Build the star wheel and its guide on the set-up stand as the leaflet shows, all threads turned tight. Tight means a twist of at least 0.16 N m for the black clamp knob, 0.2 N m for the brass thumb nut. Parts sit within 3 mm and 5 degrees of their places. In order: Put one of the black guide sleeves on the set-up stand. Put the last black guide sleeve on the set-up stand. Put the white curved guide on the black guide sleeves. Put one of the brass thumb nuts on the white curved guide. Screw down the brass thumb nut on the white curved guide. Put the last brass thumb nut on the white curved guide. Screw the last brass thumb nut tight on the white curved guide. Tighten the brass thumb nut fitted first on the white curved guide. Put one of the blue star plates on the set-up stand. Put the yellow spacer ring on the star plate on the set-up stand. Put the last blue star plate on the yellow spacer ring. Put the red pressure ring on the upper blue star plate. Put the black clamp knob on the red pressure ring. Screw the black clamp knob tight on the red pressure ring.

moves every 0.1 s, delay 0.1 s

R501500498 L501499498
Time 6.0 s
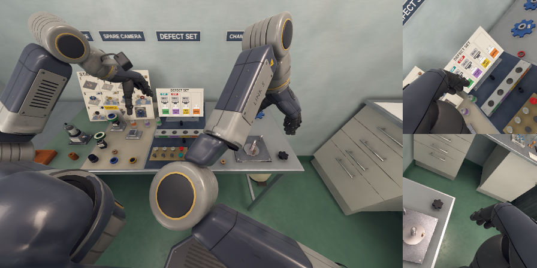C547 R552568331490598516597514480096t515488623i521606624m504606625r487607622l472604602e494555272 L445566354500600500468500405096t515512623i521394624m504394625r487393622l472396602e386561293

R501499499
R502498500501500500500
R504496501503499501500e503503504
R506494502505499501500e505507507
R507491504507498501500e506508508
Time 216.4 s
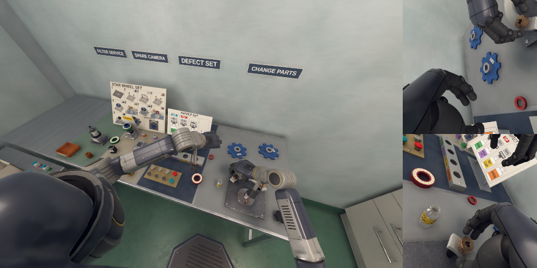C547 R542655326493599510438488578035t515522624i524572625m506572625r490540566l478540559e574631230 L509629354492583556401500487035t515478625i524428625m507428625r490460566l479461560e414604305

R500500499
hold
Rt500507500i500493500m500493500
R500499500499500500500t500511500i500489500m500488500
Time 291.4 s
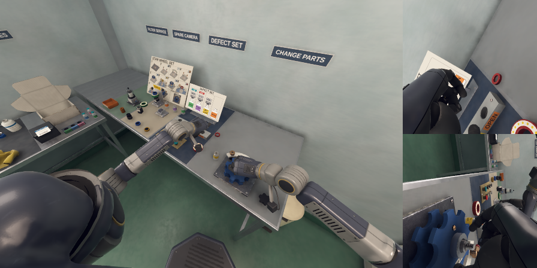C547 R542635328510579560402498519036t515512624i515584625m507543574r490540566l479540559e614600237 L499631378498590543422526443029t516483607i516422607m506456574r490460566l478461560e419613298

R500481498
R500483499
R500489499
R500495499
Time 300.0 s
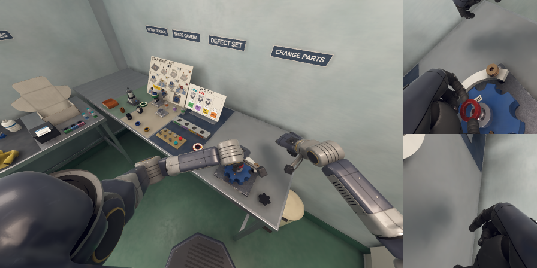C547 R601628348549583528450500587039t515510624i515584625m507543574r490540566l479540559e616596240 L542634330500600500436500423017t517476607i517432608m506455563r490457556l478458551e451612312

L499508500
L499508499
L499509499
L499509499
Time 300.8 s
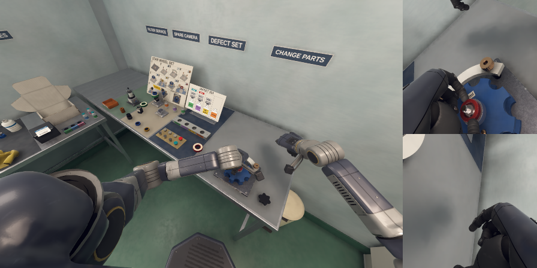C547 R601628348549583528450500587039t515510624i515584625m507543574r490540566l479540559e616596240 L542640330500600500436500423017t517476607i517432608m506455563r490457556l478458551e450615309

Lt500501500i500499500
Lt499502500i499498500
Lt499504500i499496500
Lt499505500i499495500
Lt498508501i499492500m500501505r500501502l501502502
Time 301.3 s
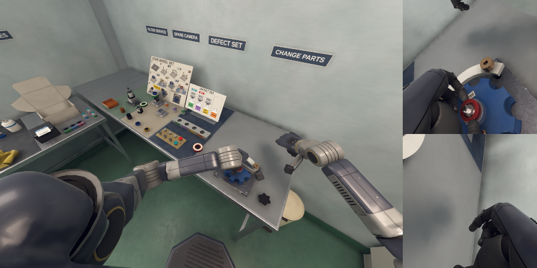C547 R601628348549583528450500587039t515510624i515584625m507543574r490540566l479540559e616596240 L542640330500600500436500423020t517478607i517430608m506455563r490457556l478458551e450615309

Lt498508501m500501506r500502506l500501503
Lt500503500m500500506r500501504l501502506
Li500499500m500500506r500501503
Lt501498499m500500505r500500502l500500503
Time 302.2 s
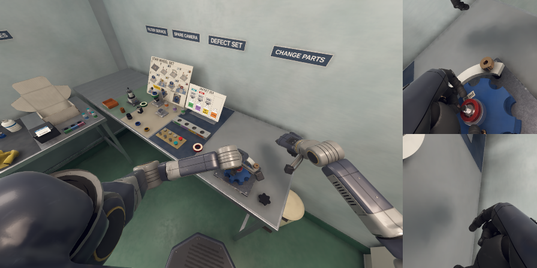C547 R601628348549583528450500587039t515510624i515584625m507543574r490540566l479540559e616596240 L542640330500600500436500423029t516484607i516422608m506456574r490459564l478461559e450615309

L499493499
L499487499r500501501
L499487499e502494508
L499491499e501495506
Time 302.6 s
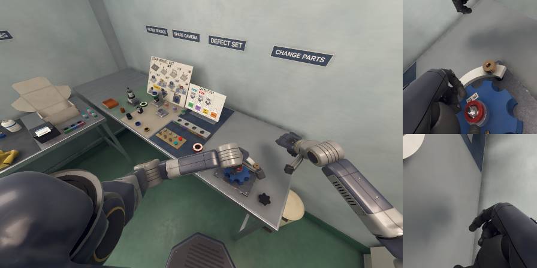C547 R601628348549583528450500587039t515510624i515584625m507543574r490540566l479540559e616596240 L542636330500600500436500423029t516484607i516422608m506456574r490460566l478461559e451614310

Le500497503
hold
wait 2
Lt501502504i500497505m500500504
Lt503509512i501488514m499497522
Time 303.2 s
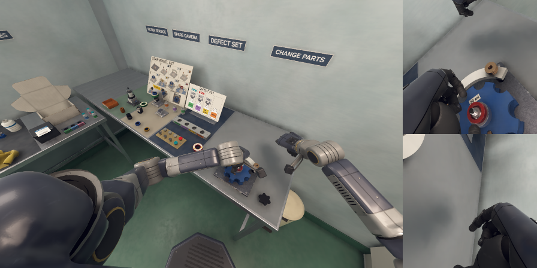C547 R601628348549583528450500587039t515510624i515584625m507543574r490540566l479540559e616596240 L542635330500600500436500423029t516484607i516422608m506456574r490460566l478461559e451613311

Lt500518516i502478516m499475542
Lt497524512i504478510m500451544
Lt499518505i506489503m501443527
Lt499511500i505496500
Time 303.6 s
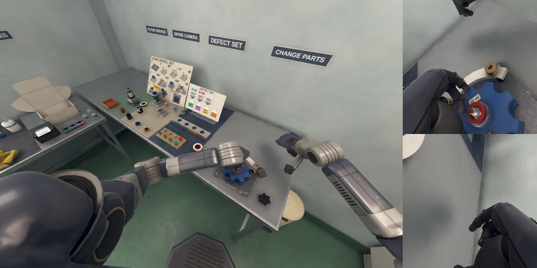C547 R601628348549583528450500587039t515510624i515584625m507543574r490540566l479540559e616596240 L542635330500600500436500423070t517501623i518399625m505434617r490460566l478461559e451613311

Li504498500m501481500
hold
hold
hold
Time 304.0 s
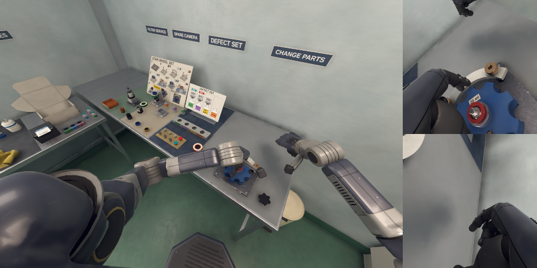C547 R601628348549583528450500587039t515510624i515584625m507543574r490540566l479540559e616596240 L542635330500600500436500423096t516512623i524395625m506394625r490460566l478461559e451613311

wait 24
R504492497500501499500 L499487499500500499500
R512485495500503499500 L501477496501503498500t499491501i500504500m500505500
R529487490500507500500 L509477488503511496500t499483501i500512500m500513500
R545495485500510500500 L516484481505519493500i500510500m500513500
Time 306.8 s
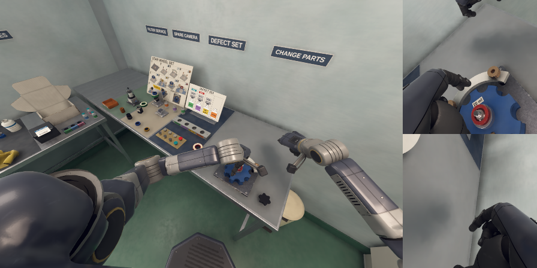C547 R604625347550582527452500588039t515510624i515584625m507543574r490540566l479540559e617595239 L542630329502600501435502424096t515510623i524397625m506395625r490460566l478461559e452612313

R553499482500512500500e504498480 L520495476506524492500t500488500i500507499m500512500
R550502483500512500500e504497483 L522506475506526493500t500493500i500509499m500512500
R534508489500508500500 L523512475504527495500t500492500i500511500m500512500
R516513494500504500500 L523513475502528498500t500493500i500510500m500505500e502493507
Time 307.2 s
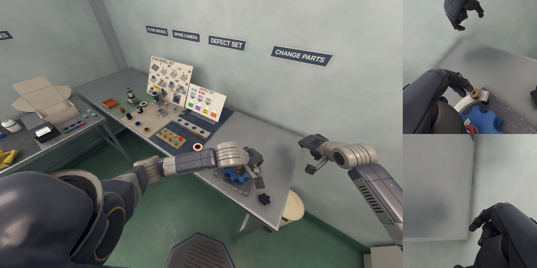C547 R624624340553583518467500594039t515510624i515584625m507543574r490540566l479540559e618594231 L551627320513599506414514451067t515493624i524410626m506411625r490460566l478461559e450612312

R504510498 L524513475501528502500m500505500e512484515
L524512476500527506500i500501500m500502500
L524513476499526508500t501493500i500503500m500505500r500499498l500500498
L523514477499524509500t500499500i500502500m500501500r500500501l501500500
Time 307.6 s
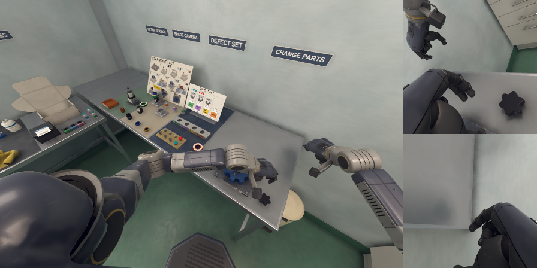C547 R629628339554583516471500596039t515510624i515584625m507543574r490540566l479540559e618596229 L562633309512599503401512490052t515486624i524420626m506419625r490460566l478461559e456607317

L516518484499517506500t500501500i500501500r500500501
L507519492499509503500i500499500l500500501
L500513496
hold
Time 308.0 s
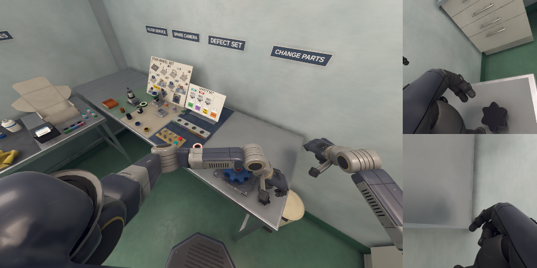C547 R629628339554583516471500596039t515510624i515584625m507543574r490540566l479540559e617596229 L569641303502600500401502516049t515485624i524421626m506421625r490460566l479461559e466602319

hold
hold
L495503495501501500500
L492507490
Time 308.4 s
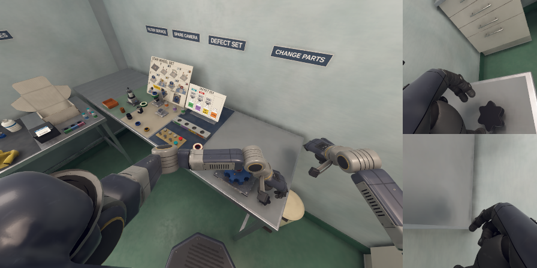C547 R629628339554583516471500596039t515510624i515584625m507543574r490540566l479540559e617596229 L569642302502600499401502516050t515486624i524421626m506420625r490460566l478461559e466603319

L492512491
L494515494500500501500
L497513497
R499499499 L499508498e499500500
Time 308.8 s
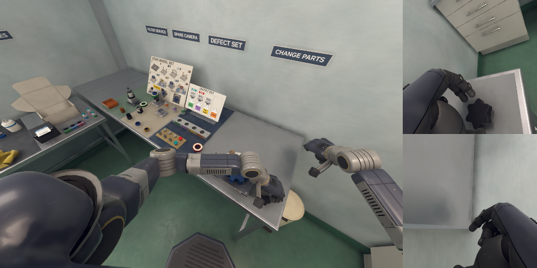C547 R629628339554583516471500596039t515510624i515584625m507543574r490540566l479540559e617596230 L566647299501600500402501517050t515486624i524421626m506420625r490460566l478461559e464606317

L499504499
hold
hold
Lt500496500i500504500m500504500
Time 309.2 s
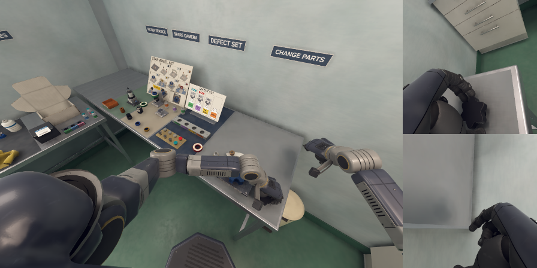C547 R629628339554583516471500596039t515510624i515584625m507543574r490540566l479540559e617596229 L566650299501600500402501517050t515486624i524421626m506420625r490460566l478461559e464606317

Lt500495500i500505500m500505500
Lt500495500i500505500m500505500
Lt500496500i500506500m500505500
Lt500501500i500506500m500505500
Lt500496499i500502499m500501499
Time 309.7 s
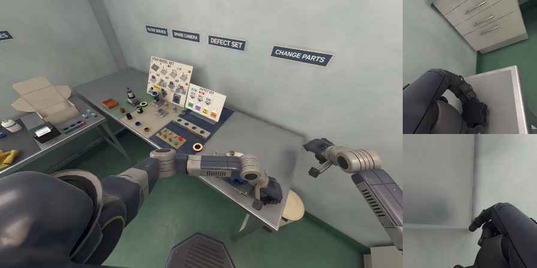C547 R629628339554583516471500596039t515510624i515584625m507543574r490540566l479540559e617596229 L566650299501600500402501517041t515482624i524426626m506426625r490460566l478461559e464606317

Lt501486498i499504499m500504499r500500497l501500498
Lt502477495i499507498m500506498
Lt502478495i499510498m500509497r500500497l501500497
Lt501479495i499512498m500511497r500500497
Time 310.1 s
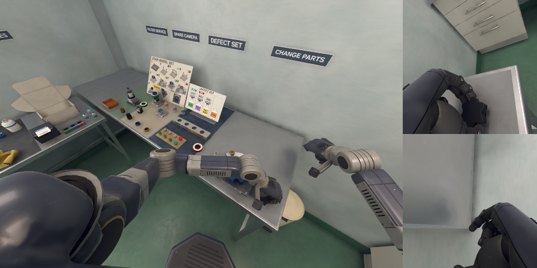C547 R629628339554583516471500596039t515510624i515584625m507543574r490540566l479540559e617596229 L566650299501600500402501517039t515480624i523426625m506426625r490460564l479461558e464606317

Lr500500497l500500498
Lm499511497r500500497l500500498
Lt502479495r500500497l500500498
hold
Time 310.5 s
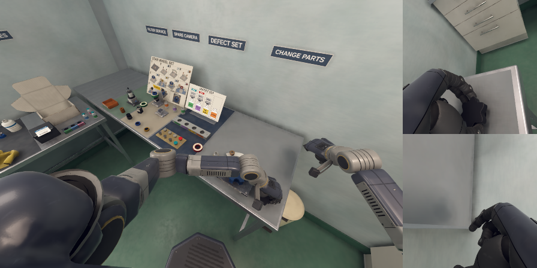C547 R629628339554583516471500596039t515510624i515584625m507543574r490540566l479540559e617596229 L566650299501600500402501517038t515480624i524427626m507427625r490460561l479460555e464606317

Lr500499497l500499498
L499497500
L499488500
L497478501500499499500r499499499l500499499
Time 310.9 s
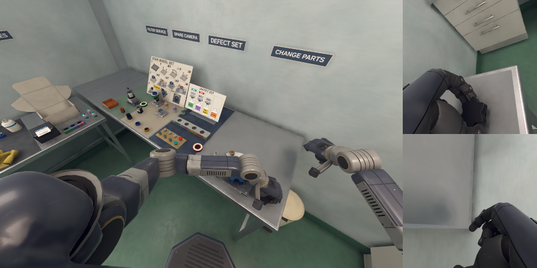C547 R629628339554583516471500596039t515510624i515584625m507543574r490540566l479540559e617596229 L566649299501600500402501517038t515480624i524427626m506427625r490459557l479459552e464606317

L489469511500492500500
L481464523500484500500
L474467534500478500500r500499499l500499499
L469472539500474500500e475495506
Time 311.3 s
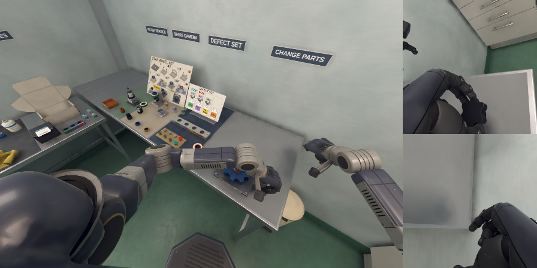C547 R629628339554583516471500596039t515510624i515584625m507543574r490540566l479540559e617596229 L561636306502600500400502501038t515480624i524427626m506427625r490458557l478459552e460603319

L468474541500473500500
L468474541500473500500
L469476540500473500500
L471482537500475501500
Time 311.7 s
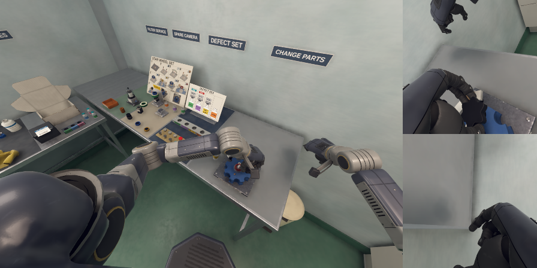C547 R629628338554583516471500596039t515510624i515584625m507543574r490540566l479540559e618596229 L548624324502600501408502461038t515480624i524427626m506427625r490458556l478458551e450602321

L480497525500483501500
L490510512501492501500e493503497
L496510503e496502498
Le499501500
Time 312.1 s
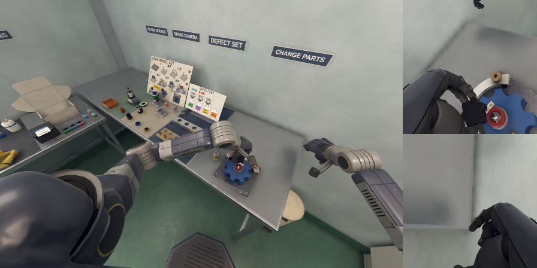C547 R629628338554583516471500596039t515510624i515584625m507543574r490540566l479540559e618596229 L541624334501600501418501442038t515480624i524427626m506427625r490458556l478458551e446602320

L499500499500500500500
hold
L499500498
L501500493501500500500
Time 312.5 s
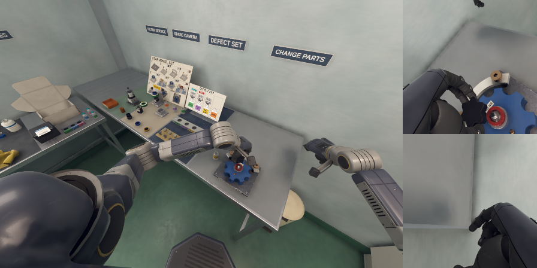C547 R629628338554583516471500596039t515510624i515584625m507543574r490540566l479540559e617595229 L541624334501600501418501442038t515480624i524427626m506427625r490458556l478458551e445602320

L502500488502500499500
L502500488
L502501491
L501504495
